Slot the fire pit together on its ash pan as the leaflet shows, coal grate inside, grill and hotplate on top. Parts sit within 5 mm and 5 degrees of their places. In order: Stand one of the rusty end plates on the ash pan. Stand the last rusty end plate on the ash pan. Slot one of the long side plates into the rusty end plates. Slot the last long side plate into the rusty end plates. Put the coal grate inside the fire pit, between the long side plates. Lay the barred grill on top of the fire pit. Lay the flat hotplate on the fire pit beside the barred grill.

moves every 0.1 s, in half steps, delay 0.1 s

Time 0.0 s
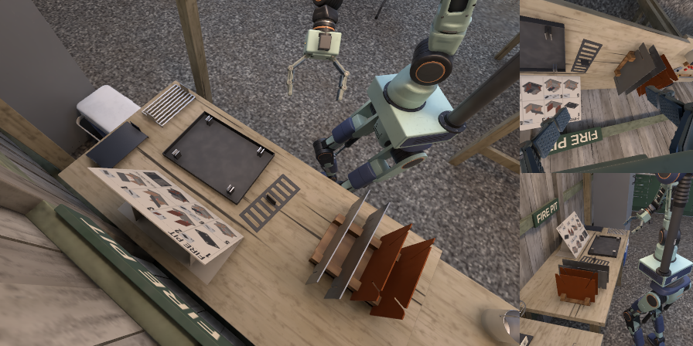C563 R548649385494561421600500492138e609543419

hold
R501500499
R506502492503494500500
R513506482506486500500
R520508469508478500500
R531510460511468500500
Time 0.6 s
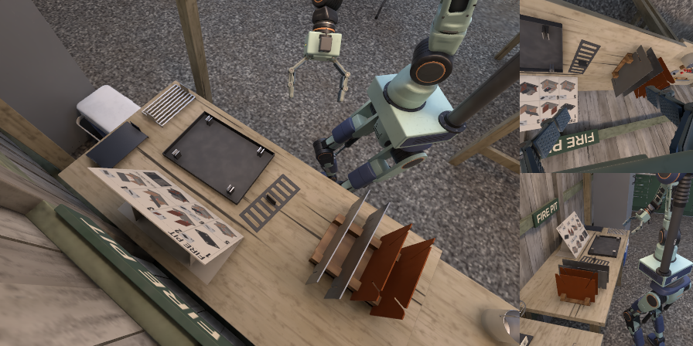C563 R549650383497562422600500497138e609543418

R538512453514460503500e497500491
R542516449518452505500e497500491
R545516449521446508500e497500486
R548514446522440512500e499500482
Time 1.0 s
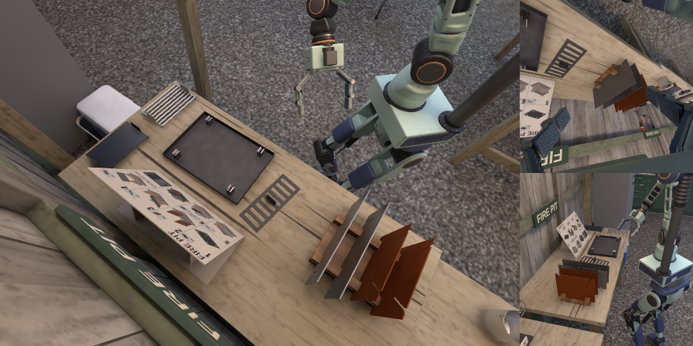C563 R557653373518571432596501526138e608543416

R546514447525436517500e502498479
R538510447525432523500e502498476
R529506444523428527500e502498476
R524500438522428532500e505500476
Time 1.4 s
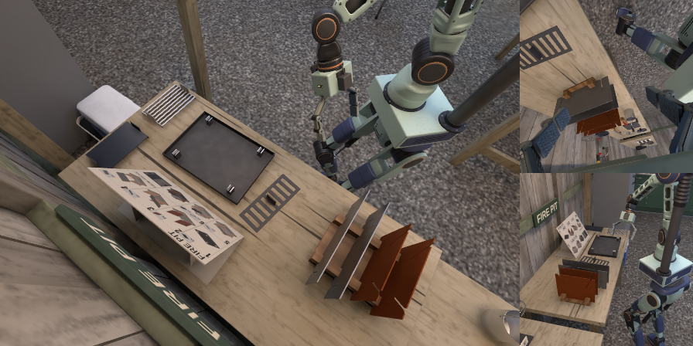C563 R567656362535585460572503570138e609543411

R517492428518428539500e510498476
R513480415513428543500e515496478
R512470403508428545500e513496479
R518462389500430547500e516496482
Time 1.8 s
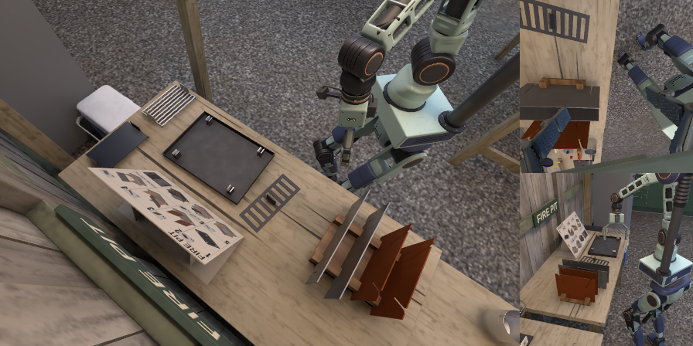C563 R572654346522597491522504597138e610542406

R529452378495432547500e517496483
R541442375491436545500e520496486
R554436374485440542500e520496489
R565432380482446536500e519496490
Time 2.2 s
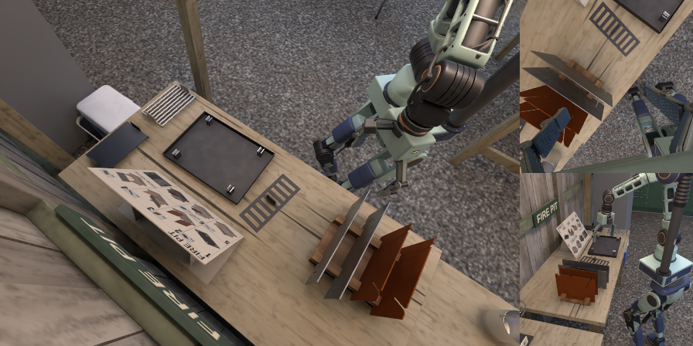C563 R578643320490599493468504595138e613542402

R574430387481450532500e519496493
R580432398480456528500e517498495
R580436415480462525500e514498497
R574444432483468519500e511498500
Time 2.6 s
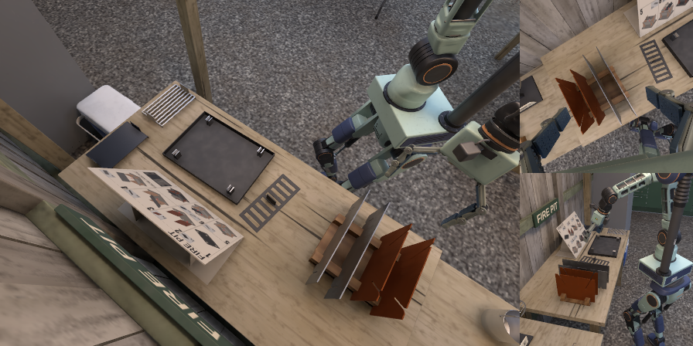C563 R594628296472592472434502575138e616541400

R559454449486474514500e508498500
R545466463490482510500e506498500
R527480479493490504500e501500501
R511494492496496501500e499500501
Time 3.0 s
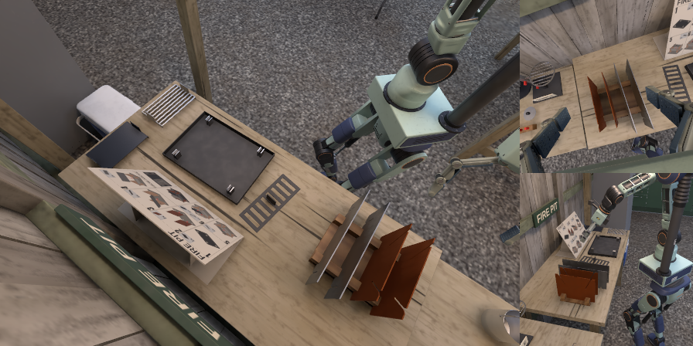C563 R608618284468584457420500560138e618541399

R499500499
hold
hold
R501514501500500500460
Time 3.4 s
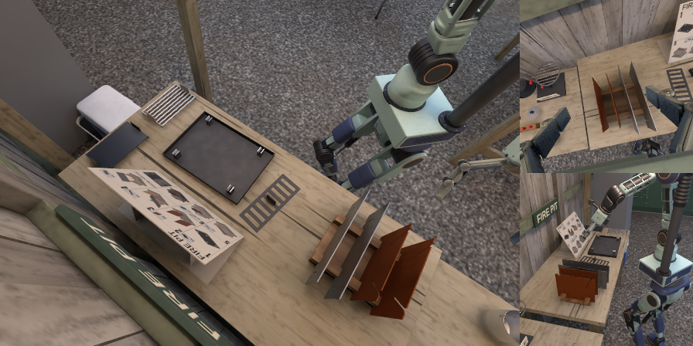C563 R609617283468583455419501559138e618541399

R501530501500500500460
R500552500500498500460
R500572500500498500460
R500588500501500499460
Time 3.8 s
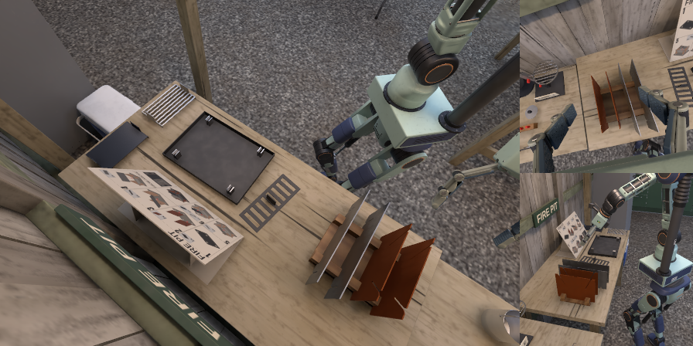C563 R609623283468583455419501559112e619541398

R500594500501500499460
R500598500500500500460
R501598501500498500464e463522450
R501598501e459526445
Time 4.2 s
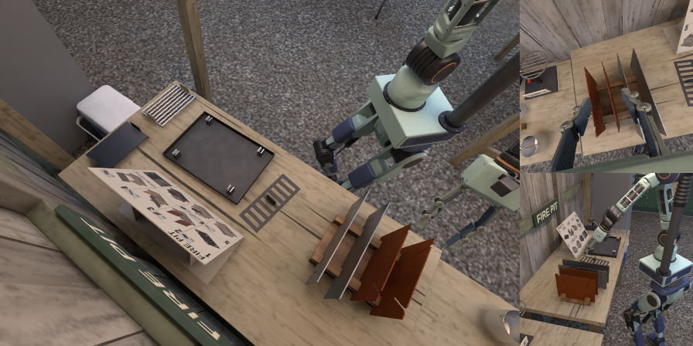C563 R609644283468584455419501559054e614543389

R500596500
R496588496
R492576489
R486568483
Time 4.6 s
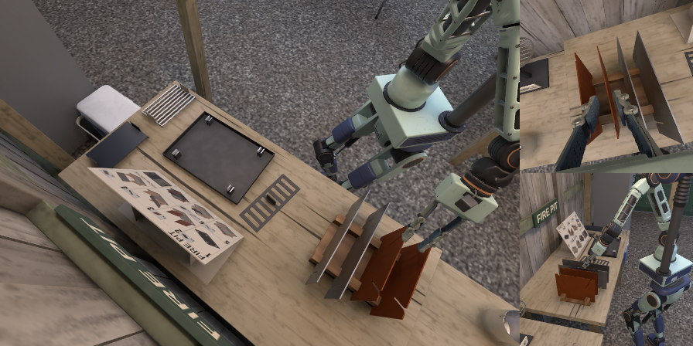C563 R609665283469584455419500558033e606550376

R482558476501500501500
R481550474
R481546474
R483538480
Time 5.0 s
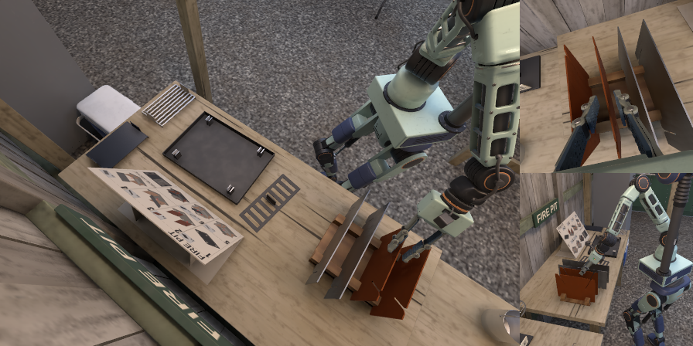C563 R605678278468584456419500558033e599558365

R489528486
R495516491
R496508496
hold
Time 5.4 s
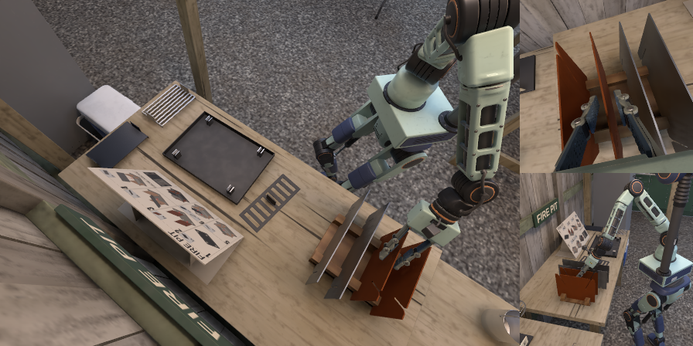C563 R603685274468584456419500558033e596563359

hold
hold
R501500499500500500467
hold
R500500500
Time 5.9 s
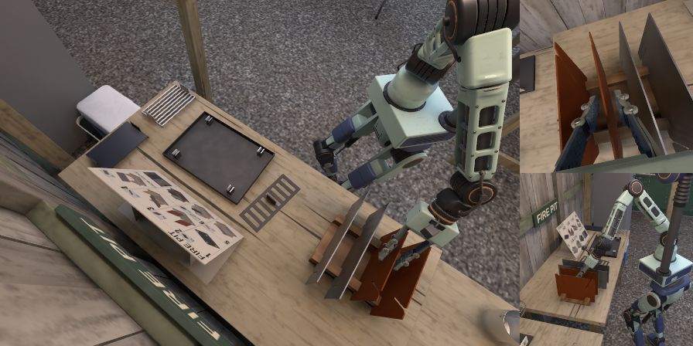C563 R603685274468584456419500558030e596564359

hold
hold
hold
hold
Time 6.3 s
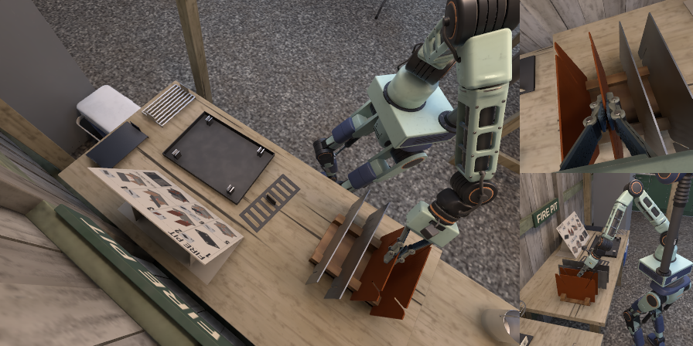C563 R603685274468584456419500558002e596564359

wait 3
R500494500
R500486500
R500468500
R500444500e506474533
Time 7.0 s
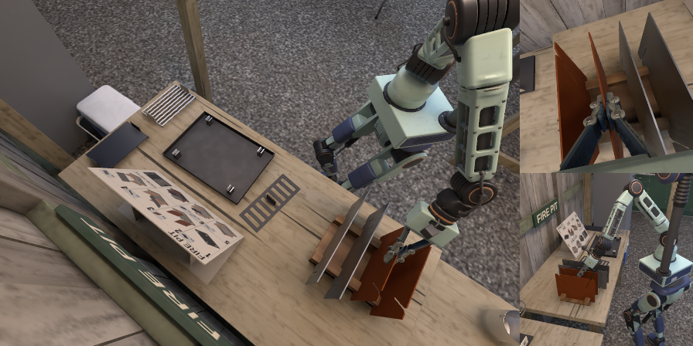C563 R603685274469584456419500558002e596563360

R500422500
R500402500
R500390500
R500388500496500501500
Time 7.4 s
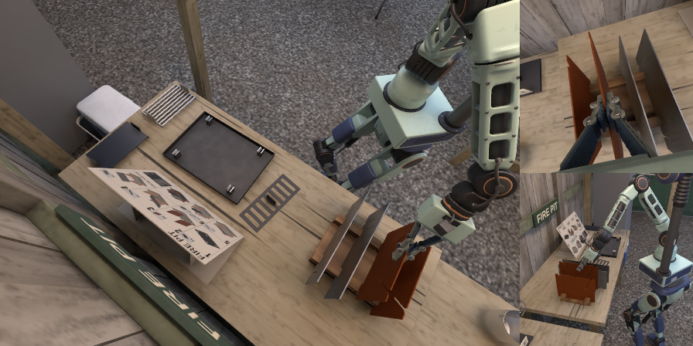C563 R603671274469585457418500558002e599557368

R493394504e521466557
R484404510
R471424522
R458444535
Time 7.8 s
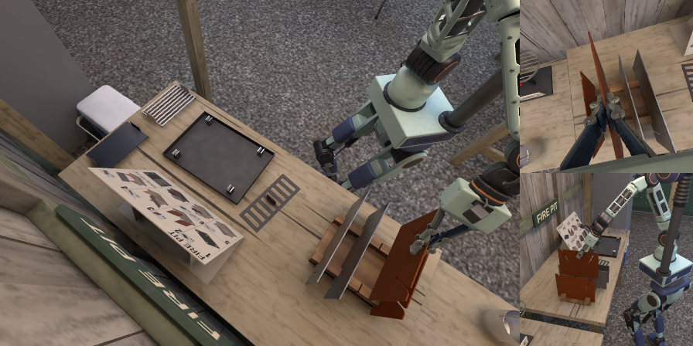C563 R601649275470585457418500558002e603549381

R441466545
R430480554
R424490562e510488557
R422494563e502494554
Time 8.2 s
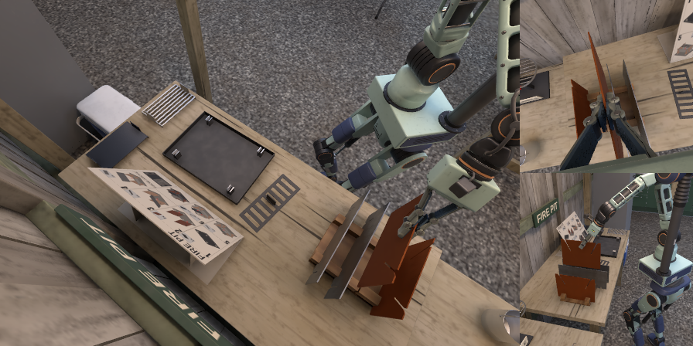C563 R589642284470584456418501557002e608544394

R419498563500500500500e499496551
R421500562e492502549
R422502563e482506551
R422504563e472510552
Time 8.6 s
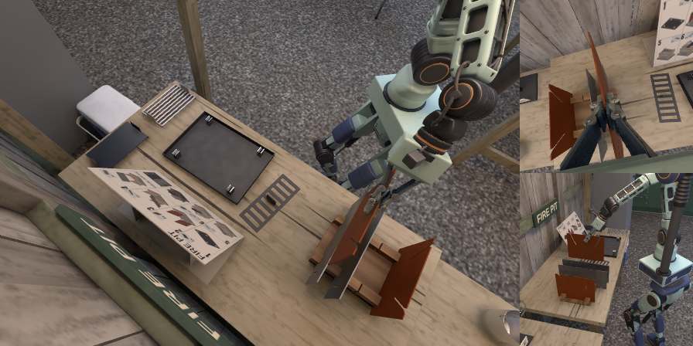C563 R571642298470584456418501557002e606543406

R421504565e465516553
R422506563
R422508563
R424508562499500501500
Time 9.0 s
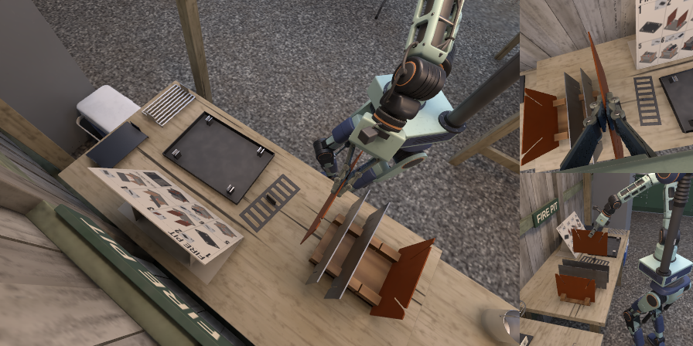C563 R554645311470584456418501557002e598547418

R422506563
R422506563500500500500
R422508563e458544557
R422506561
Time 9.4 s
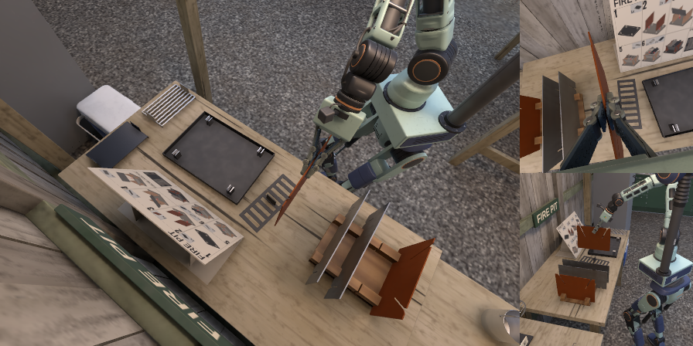C563 R536647325470584455417501556002e590554430

R424506562
R425506564499500501500
R424508562
R424508562
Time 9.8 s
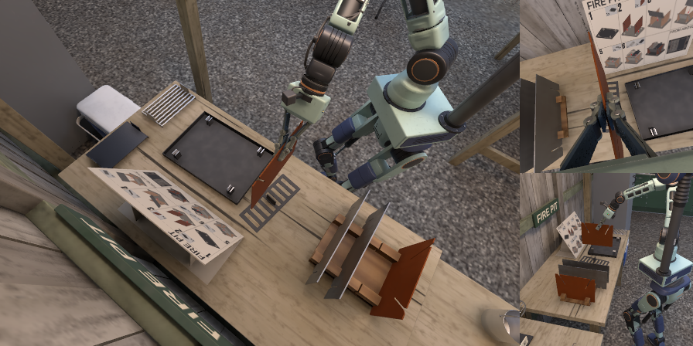C563 R519650338470584455417501556002e582564442

R424506562499500501500e472554540
R424506562
R422506561
R422504561499500501500
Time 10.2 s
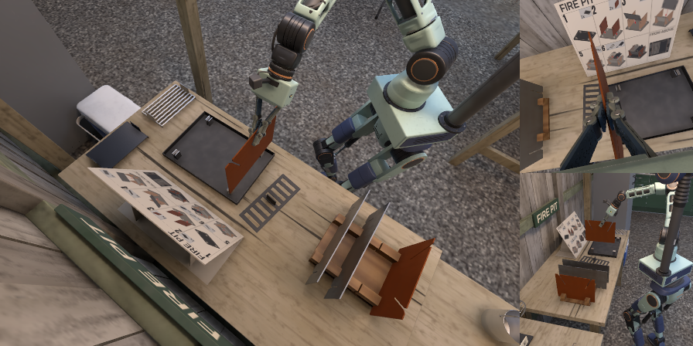C563 R501653352471584455417501556002e575576450

R424504562
R424506562
R425506561e474552514
R424504559e473552507
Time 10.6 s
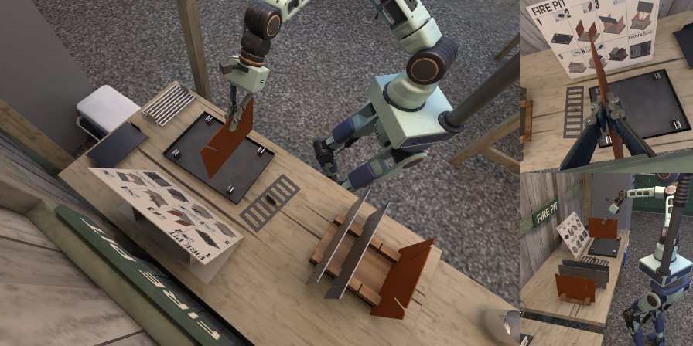C563 R483655366471584455417502555002e569586454

R422504561
R421504562498500504500
R421504562
R422504561
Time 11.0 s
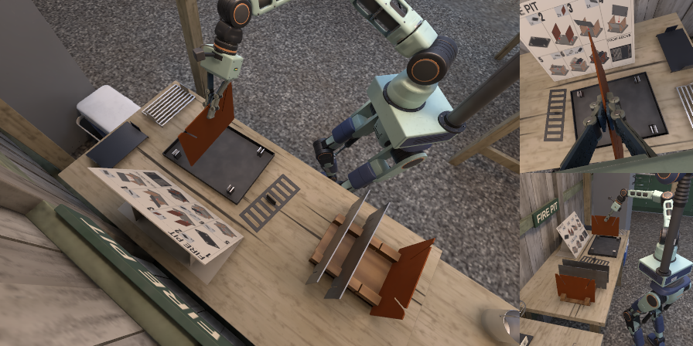C563 R466658379471584454416501555002e562598453

R430508557
R437514550500500503500
R453522537
R465528528
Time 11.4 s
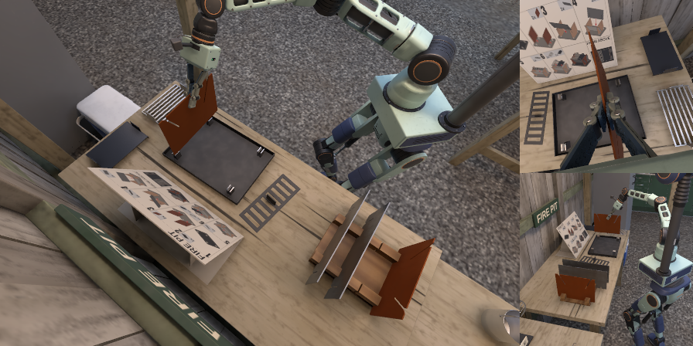C563 R450662391472584454416501554002e555608445

R483528517
R494526508
R500518503
R501510501
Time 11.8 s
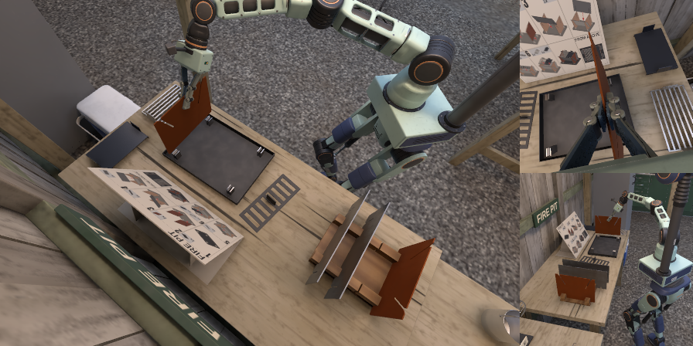C563 R444670395471584454416501554002e552614441

hold
hold
hold
hold
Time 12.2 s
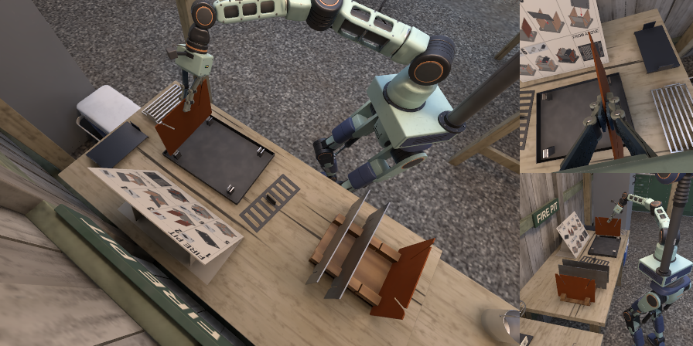C563 R444673395471584454416501555002e551615441

hold
hold
hold
R504490502
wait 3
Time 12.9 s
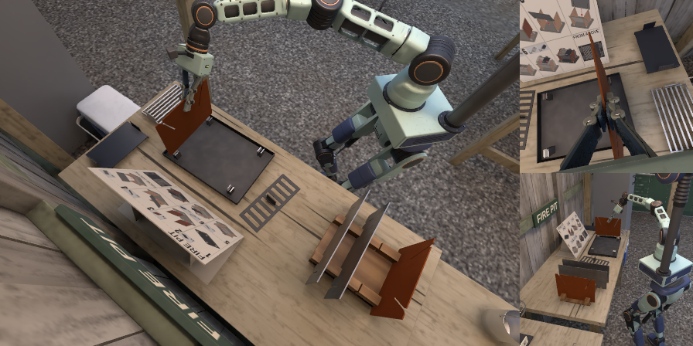C563 R444672395471584454416501555002e552615442

R501494504497500500500
R500500506
R501508507
R501516507499502501500
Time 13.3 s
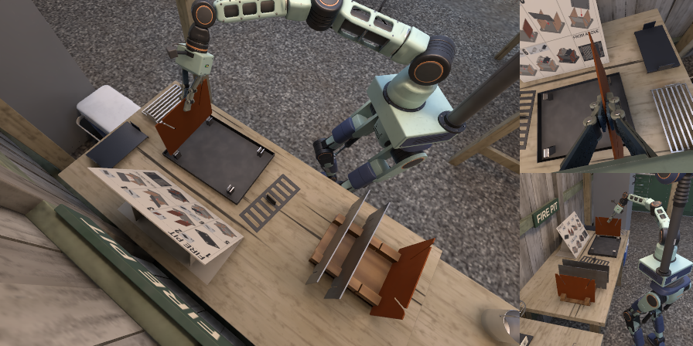C563 R444673396471583453416501555002e551615442

R501522507e500522511
R501524504e498524507
R503524500497500500500e498518504
R503524500e498514504
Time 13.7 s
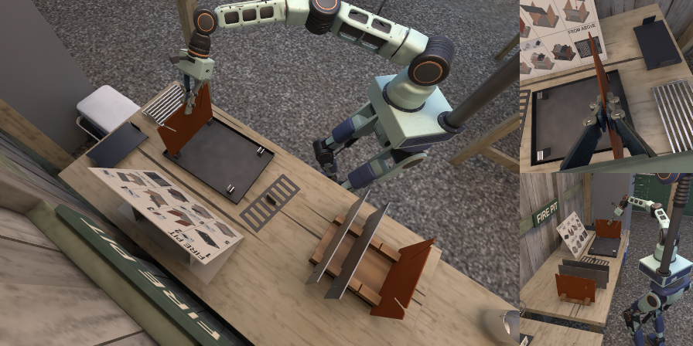C563 R444679397470583453417502555002e551619443

R503526500
R501522501
R501516499
R500510497
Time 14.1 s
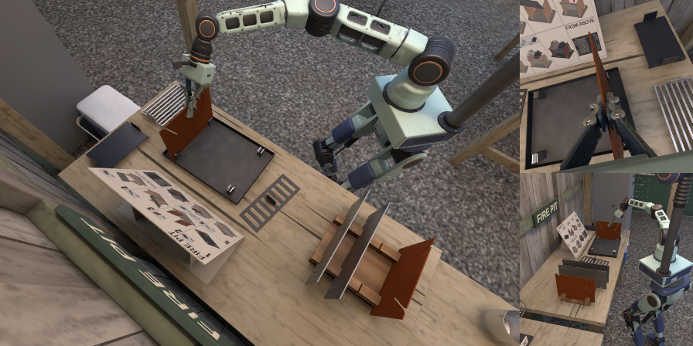C563 R444684397470583452417502555002e552622444

R501500499
hold
hold
R499500496500500500527
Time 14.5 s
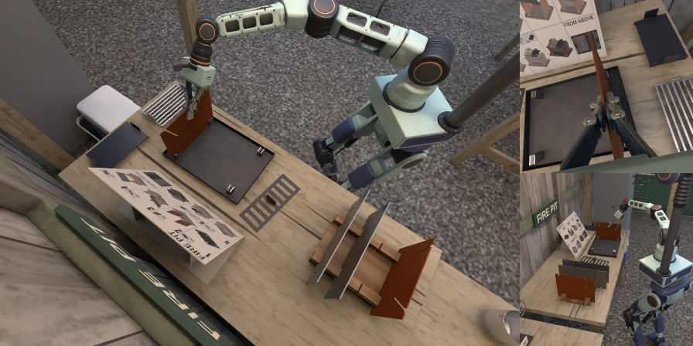C563 R444685397470583453417502555002e551623444

R496496493500498500500
hold
hold
hold
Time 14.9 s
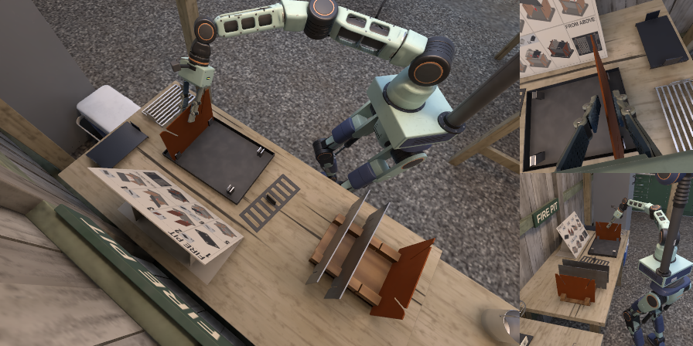C563 R444685396471583452416502555033e551623442

hold
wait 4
R500502500
hold
R500502500
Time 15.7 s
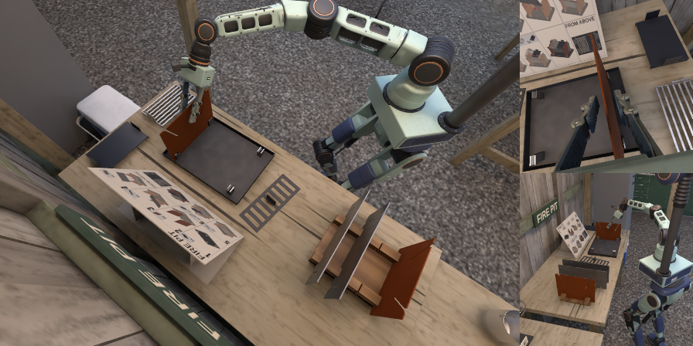C563 R444685396471583452416502555033e551623442

hold
hold
R500492503
R501482504
R505468509
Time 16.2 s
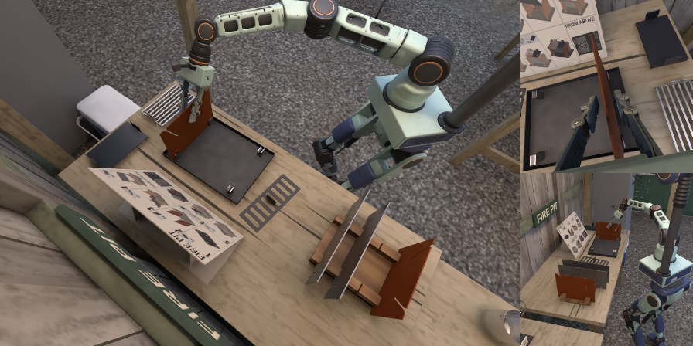C563 R444684396471583453416502555033e551623442

R508456511500502500500
R512442513
R520436509500500503500
R530440496
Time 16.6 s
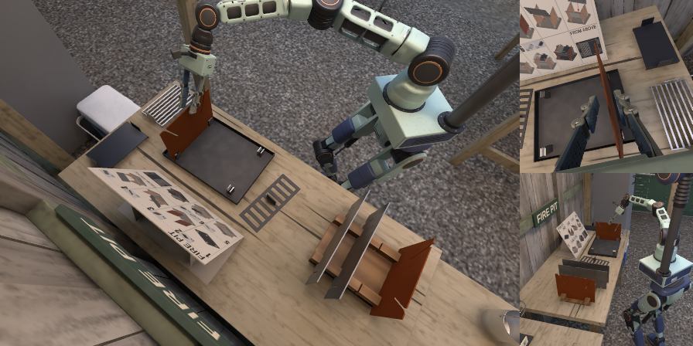C563 R446674398470583453417501555033e553617445

R543448484e529462542
R559462466
R569474453
R576484446
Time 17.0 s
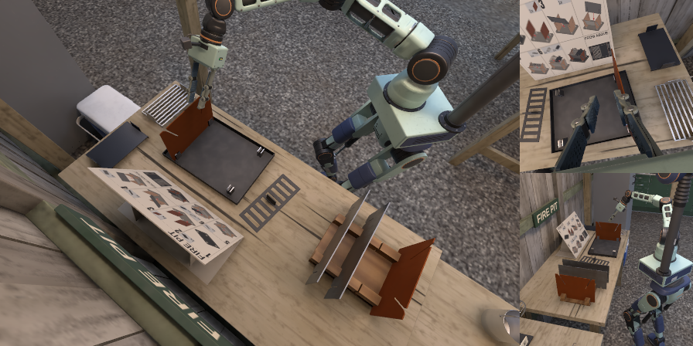C563 R457663393469583453417500555033e560607455

R580492442500500497500
R580498442
R580500442499500499500e531458512
R580500442e528460506
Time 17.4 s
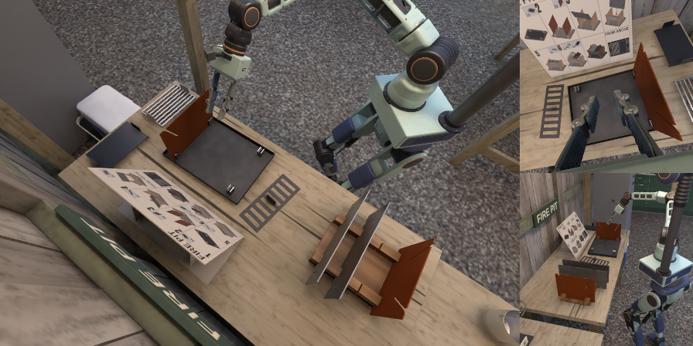C563 R474662381469583454417500556033e568596460

R580498442e524458499
R579500441501500499500e521456491
R579500444
R580500442
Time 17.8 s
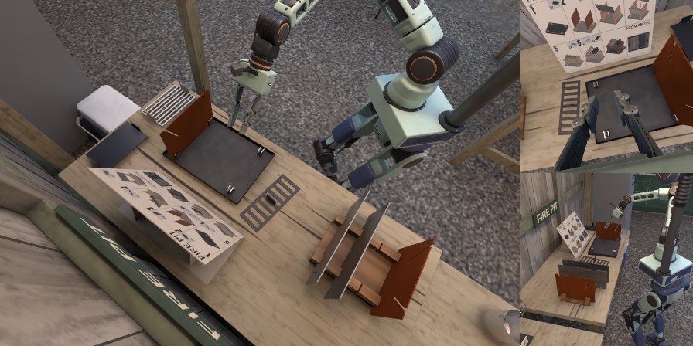C563 R493662368469584455418500557033e574585460

R580500442
R579500441
R579500441500500497500
R579500444e519452459
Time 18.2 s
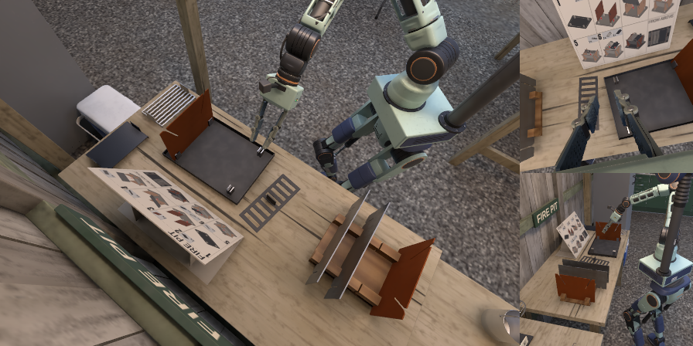C563 R510662355469584455418500557033e580573453

R580498442
R579498441
R578500442
R580500442
